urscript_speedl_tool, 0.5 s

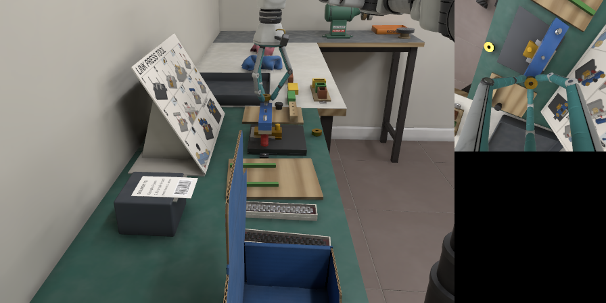R 103 366 1123, -3 100 -1, -99 -3 13, 23, tips 0 -16 199, 16 10 199, -17 10 199. Base. Camera 480, -1 43 90, 100 2 0

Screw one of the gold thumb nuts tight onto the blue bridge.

speedl(in_tool([0.000, 0.000, 0.013, 0.00, 0.00, 0.00]), a=5)
rq_move(243)
set_thumb([0.000, 0.000, 0.000])
set_index([0.000, 0.000, 0.000])
set_middle([0.000, 0.000, 0.000])
set_base([0.000, 0.000, 0.000])
